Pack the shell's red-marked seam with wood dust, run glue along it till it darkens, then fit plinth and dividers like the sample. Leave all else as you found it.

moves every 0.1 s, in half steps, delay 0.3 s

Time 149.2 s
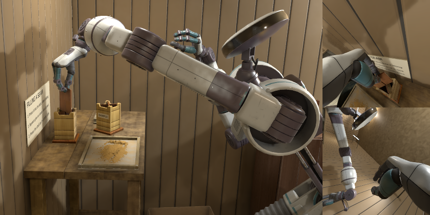C516 R518549709408487463535432435020t522537653i530578655m506579655e607670736 L404594644497600499565502576000t522453653i530436654m507434654e486543569

L500510500
L500522500e489522495
L498536499e482540491
L498544499e480548490
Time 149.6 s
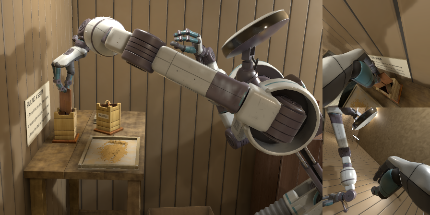C516 R519549709408487463535432435020t522537653i530578655m506579655e607670736 L404594644497600499565503576000t522453653i530436654m507434654e486544568

L500548500e480552490
L500548500e484544492
L500544500e490524497
L500542500
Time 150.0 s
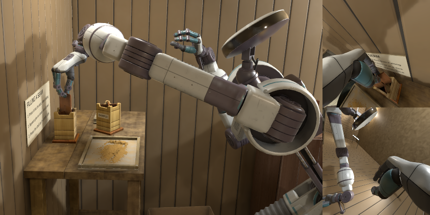C516 R518550709408487463535432436020t522537653i530578655m506579655e607671736 L404603644497600499565503576000t522453653i530436654m507434654e482553566

L501534498
L501524498
L500516500
L500512500
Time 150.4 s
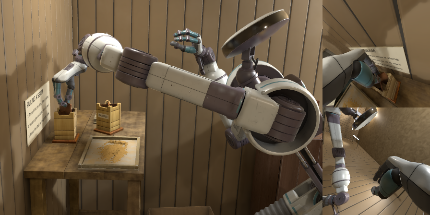C516 R519549709408487463535432436020t522537653i530578655m506579655e607670736 L404612644497600499565503576000t522453653i530436654m507434654e481558565

hold
hold
hold
Lt504482493i499511495m500506497
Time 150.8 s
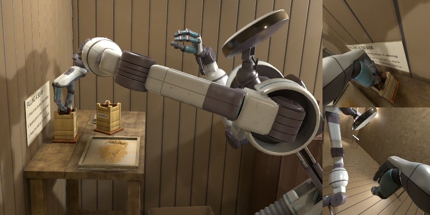C516 R519549709408487463535432435020t522537653i530578655m506579655e607670736 L404614644497600499565503576000t522453653i530436655m507434654e480559565

L500504500t501500500i500501500m500501500
Lt500501500i500499500m500499500
L500502500
Lt500500499i500499500m500499500
L500500500t500501500m500499500
L500494500t500505500i500495500m500495500
L500484500t500508500i500486500m500491499
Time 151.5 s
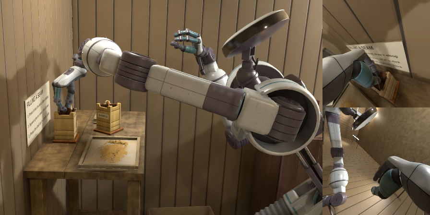C516 R519549709408487463535432436020t522537653i530578655m506579655e607670736 L404614644497600499565503576003t522455653i530433655m507432655e480559565

L500466500t500509500i500488500m499491500
L502450494t500504500i500493500
L506442470501500498500e505464474
L509444444501502498500t500498500e502458445
L511454420
